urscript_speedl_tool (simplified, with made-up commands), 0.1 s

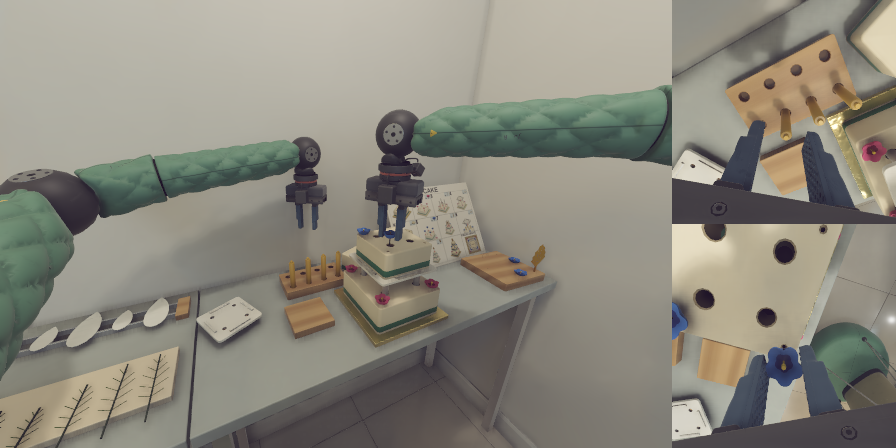R 122 214 517, 0 100 0, 82 0 -57, 28. L -86 265 707, 0 100 0, 97 0 -26, 34. Base. Head 4 20. Camera 467, 0 35 94, 100 0 0

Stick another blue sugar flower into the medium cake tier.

right: speedl(in_tool([-0.001, -0.005, 0.047, 0.00, 0.00, -0.08]), a=5)
right: rq_move(198)
left: speedl(in_tool([0.000, 0.000, 0.000, 0.00, 0.00, 0.00]), a=5)
left: rq_move(176)
set_base([0.000, 0.000, 0.00])
set_head([0.00, 0.00])
